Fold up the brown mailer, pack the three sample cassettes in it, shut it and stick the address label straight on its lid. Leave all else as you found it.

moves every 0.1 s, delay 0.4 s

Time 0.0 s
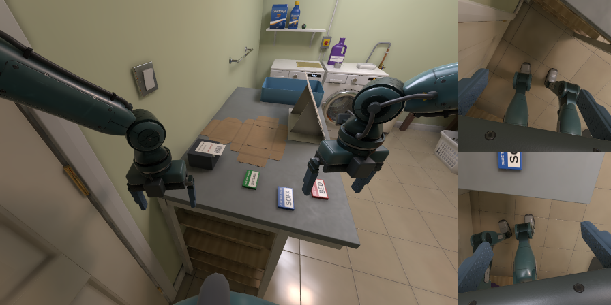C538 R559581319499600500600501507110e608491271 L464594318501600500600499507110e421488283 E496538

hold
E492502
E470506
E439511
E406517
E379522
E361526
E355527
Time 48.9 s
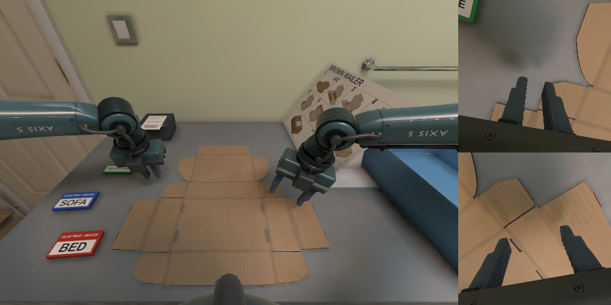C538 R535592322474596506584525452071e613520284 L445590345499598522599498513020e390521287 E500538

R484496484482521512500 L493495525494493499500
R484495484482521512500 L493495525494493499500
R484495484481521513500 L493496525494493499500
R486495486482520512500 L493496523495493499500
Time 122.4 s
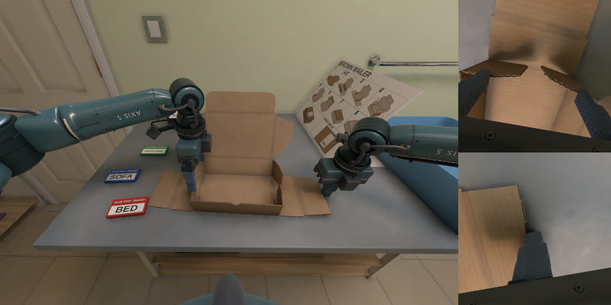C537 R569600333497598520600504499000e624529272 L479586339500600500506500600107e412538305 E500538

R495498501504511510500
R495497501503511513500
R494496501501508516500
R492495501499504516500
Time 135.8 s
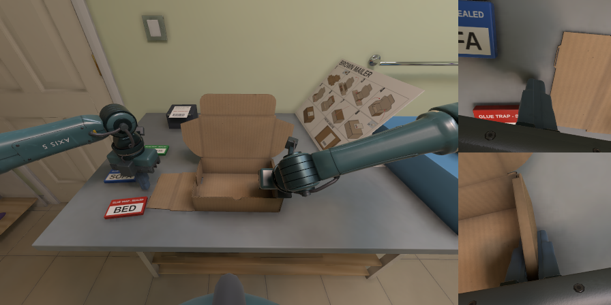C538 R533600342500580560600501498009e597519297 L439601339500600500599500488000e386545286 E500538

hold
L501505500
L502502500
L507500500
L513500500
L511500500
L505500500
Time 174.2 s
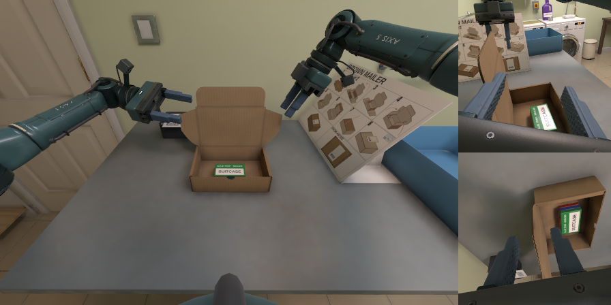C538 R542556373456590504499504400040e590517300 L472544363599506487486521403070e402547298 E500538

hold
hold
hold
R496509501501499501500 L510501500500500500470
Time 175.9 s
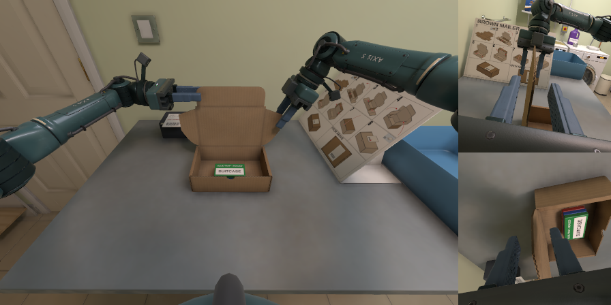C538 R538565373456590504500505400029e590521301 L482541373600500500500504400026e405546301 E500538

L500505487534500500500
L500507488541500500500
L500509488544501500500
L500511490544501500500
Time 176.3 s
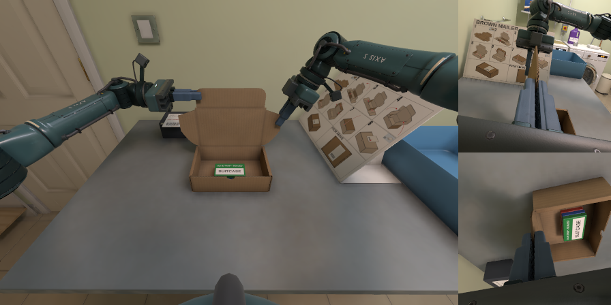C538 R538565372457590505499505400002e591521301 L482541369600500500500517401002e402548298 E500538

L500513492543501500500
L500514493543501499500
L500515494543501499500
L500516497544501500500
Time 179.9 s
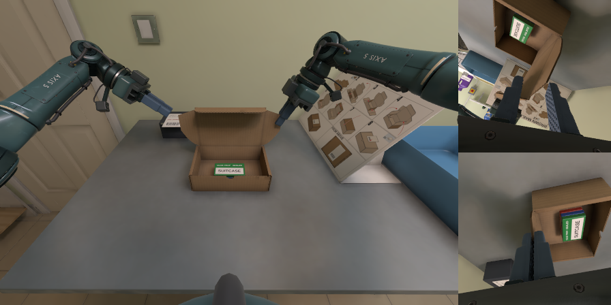C538 R538565372456590505499505400002e591521301 L459553368572570499488514598030e404540300 E500538

L514527502502502506500
L509519501501500501500
hold
hold
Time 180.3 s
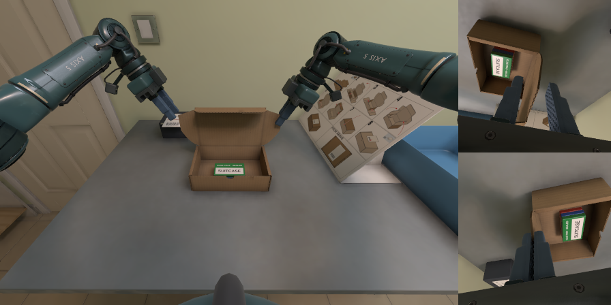C538 R538565372456590505499505400002e591521301 L463559371544590504499496600030e410535304 E500538

hold
R500499501 L500500502499501499470
R499499502 L501500503
R499499502499500501500
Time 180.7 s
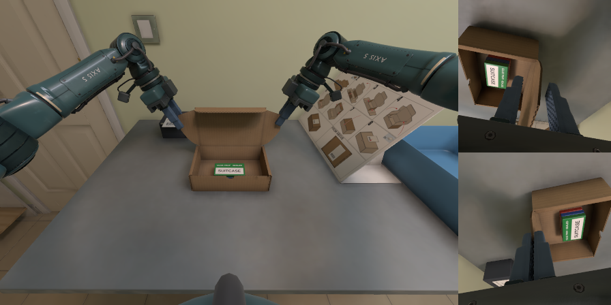C538 R538565372456590505499505400002e591521301 L465564371543590505499495600030e411537304 E500538

R500500500499501501500 L501499500500499500500
R499500496500510501500 L501500497500490500500
R498501492501520501500 L503500493500480499500
R497501490501524501500e521486484 L503500490500476499500
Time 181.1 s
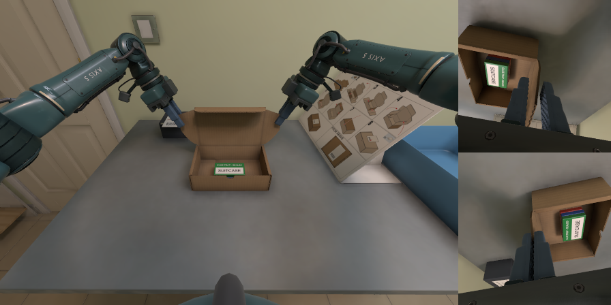C538 R538565373456590504499504400002e590521301 L465564372544590503500496600007e412537304 E500538

R496501490500524501500e516485485 L504500490500476499500
R496501491500525501500 L505500491500476499500
R496501492500525500500 L506500491500475499500
R495501493500524500500 L507500492499475499500
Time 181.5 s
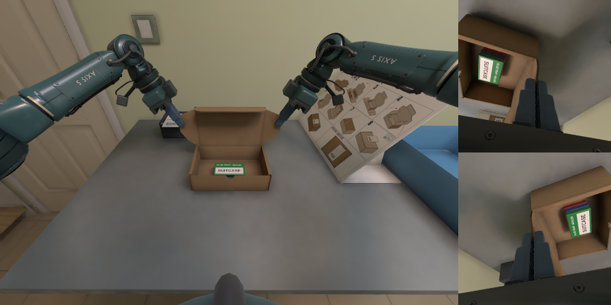C538 R537565370457589515475504403002e597518296 L466564369542589515475496597002e405539301 E500538

R494501493500524500500 L507500493499476499500
R493501493500525500500 L508500493500476499500
R493501494501524500500 L508499493500476499500e502490501
R493501494501524500500 L508499494500476499500e505490503
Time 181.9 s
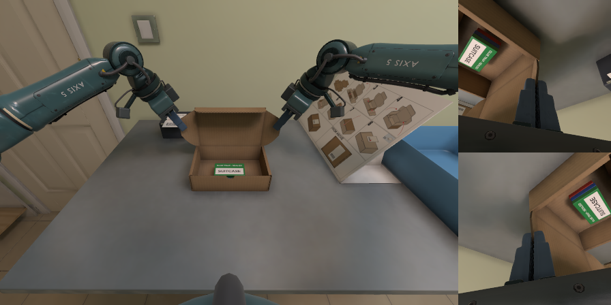C538 R535565366464588530440503420002e602512291 L468565366536589530441497581002e399539297 E500538

R492501495501524500500 L509500494500476499500
R492501496502524500500 L509500495500476498500
R491501497503524500500 L510500496501476498500
R491501498503524500500e479490506 L510500496501476498500
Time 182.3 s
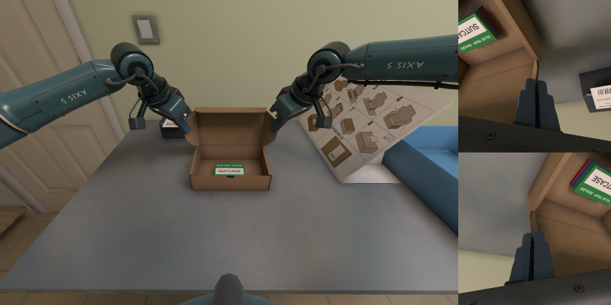C538 R532565363476588541415501448002e599504289 L471565363523588542415497553002e399536297 E500538

R491501498504523500500 L510500496502477498500
R493503496506520501500 L509501495504480498500
R494504494509516500500e486495503 L507502493507485498500
R497507492513510499500e494500503 L505506491511491499500
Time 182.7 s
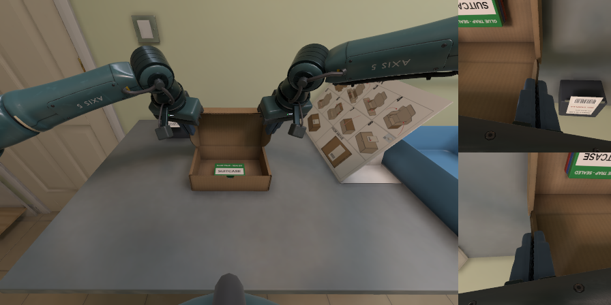C538 R528566361491587549402500483002e591498290 L474565361508586550402499518002e404534300 E500538

R499510491517503498500e500501501 L502509489515497500500
R500512490519500498500e503509505 L501510488517500500500
R500513491520500498500e501515510 L501510489518501500500
R500513492520500498500 L501511491518501500500
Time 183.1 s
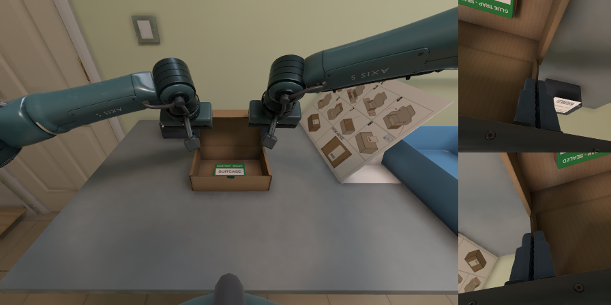C538 R526567358502580560400497507002e586496291 L477567358498580561400502494002e408534302 E500538

R500513492519500498500 L501512491518501500500
R500513494518500498500 L501511491516501500500
R500513496516499497500 L502511493515501501500
R500511497514499497500 L504510494513502500500e513467507
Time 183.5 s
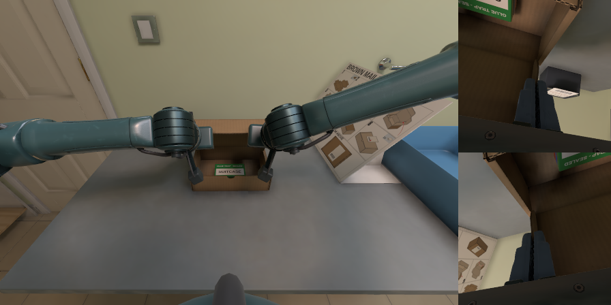C538 R526572354502560580400495506002e587501294 L477572353497559581400503494002e404540300 E500538

R500509497512500497500 L504508494511503500500e528429511
R500508498510499497500 L502507495508503501500e541424508
R499508499510499496500e477504508 L500507496508503501500e553436504
R499505500508500497500e471495506 L498504498507502501500e547456500
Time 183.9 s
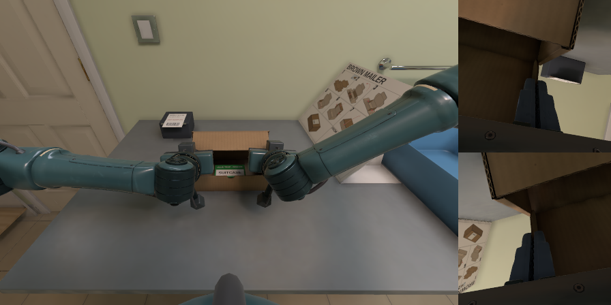C538 R526578351502539592400494504002e584508299 L477578350497538592400504495002e406539301 E500538

R499502501504500497500 Le524477498
hold
hold
hold
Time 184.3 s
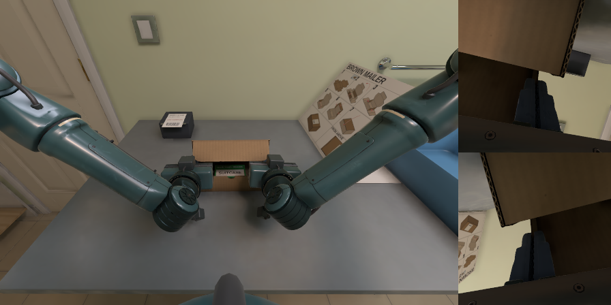C538 R526581349501527596400495502002e575510303 L477580349498526597400503498002e426512304 E500538

L501499500500502501520
L500499500500503503500e502493498
L499499500500503502500
L499499498
L500497490e502496499
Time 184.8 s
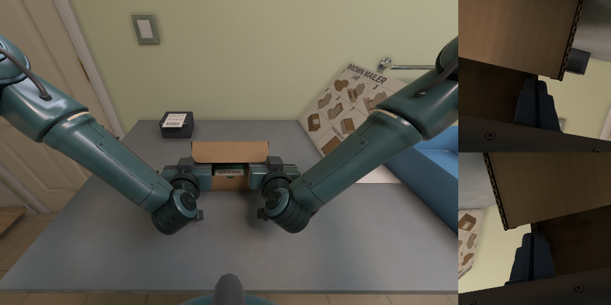C538 R526581349500526596400496501002e575509303 L476580349498525597400503498002e428511304 E500538

L501494482e504495498
L500493477e504496498
L497494478498500500500
L485496488487499501500e466488485
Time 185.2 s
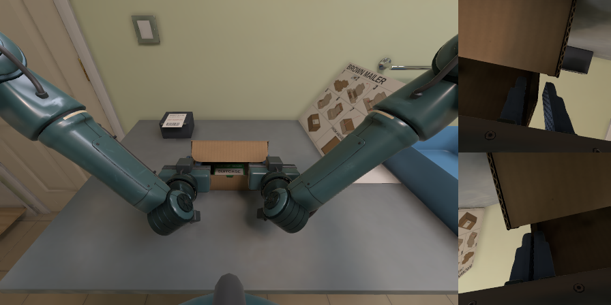C538 R526581350501526597400497502002e574510303 L476580348501526597400500501022e428508303 E500538

L472497497475499501500e431489468
L469496500471500501500e422496459
L474493500471502501500e435504459
L485485503472507504500e455506467
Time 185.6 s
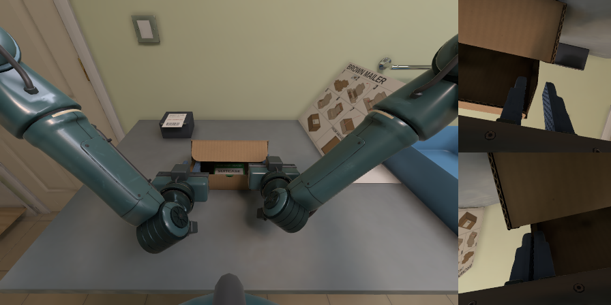C538 R526581350502526597400497502002e574510303 L475578339501530595400500501022e423505300 E500538

L494478505473512506500e477500478
L499475505475515508500e495491489
L502475505477517509500
L507477504479519509500
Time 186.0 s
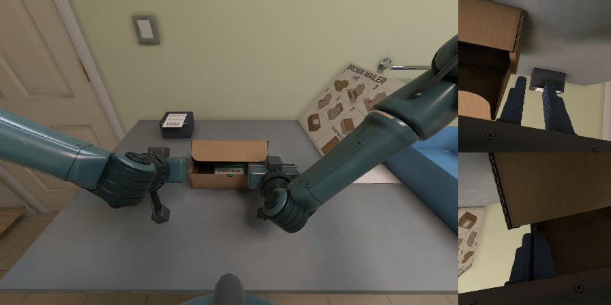C538 R526581350502526597400498502002e574510303 L463575339501567574400498503022e395505283 E500538

L512480504482522509500
L516483504485525510500
L519485504487526510500
L521486504488526509500
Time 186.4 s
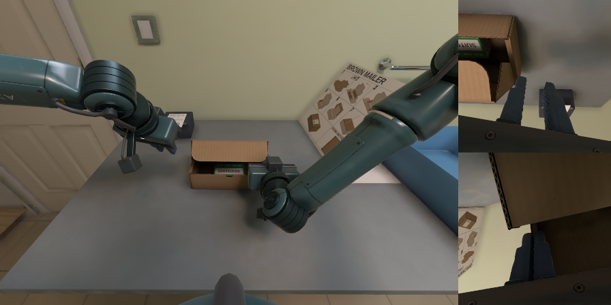C538 R526581350502526597400498502002e574510303 L463563341506589545404492528022e396501282 E500538

L523488505489527508500
L528494504491527506500
L534499503492528505500
L539503503494529503500
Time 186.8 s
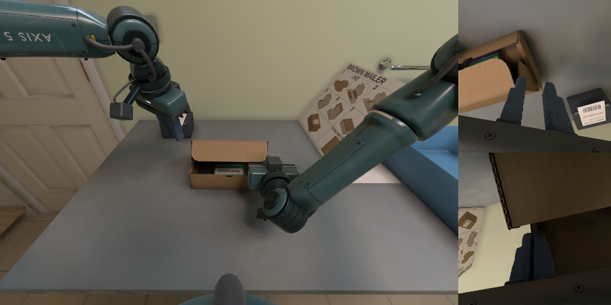C538 R526581350502526597400498502002e574510303 L471555343504598521424489564022e408500290 E500538

L541505503495530502500e540507515
L542506502495530502500e544505511
L539505502495527501500e542506509
L524503501497517500500
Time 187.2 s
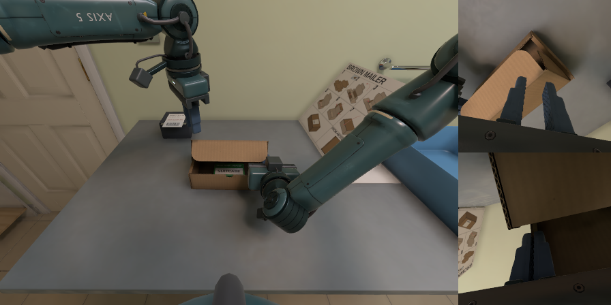C538 R526581350502526597400498502002e574510303 L484553345501600506458495591022e425502299 E500538

L507501501
hold
hold
L499504501501500500540
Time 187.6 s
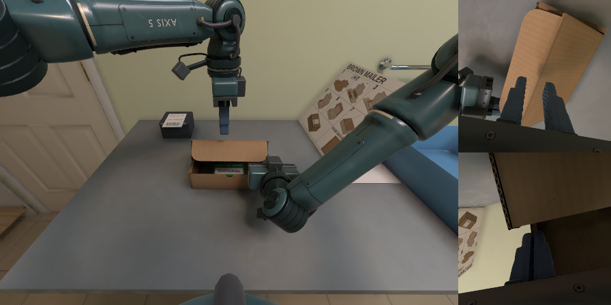C538 R526581350502526597400498502002e574510303 L501555345500600498499502600022e441505303 E500538

L499507502502501500540
L499509502502501500539
L499509502
L499509502502500500500
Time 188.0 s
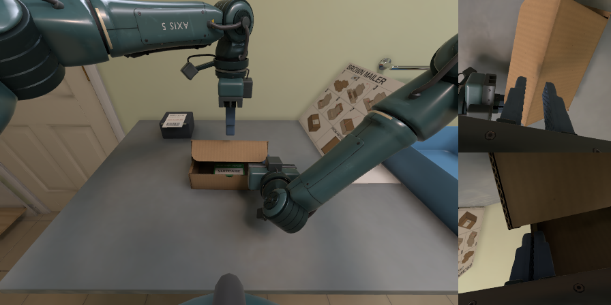C538 R526581350502526597400498502002e574510303 L502556346501600499501501600022e441505303 E500538

L499511501
L499516501
L500521501
L500519501
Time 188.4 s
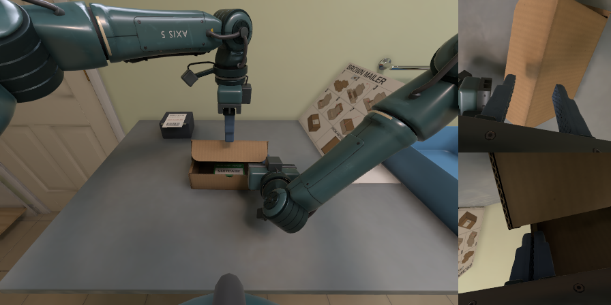C538 R526581350502526597400498502002e574510303 L501560347500600501502499600056e439506303 E500538

L500513501
L500506500
hold
hold
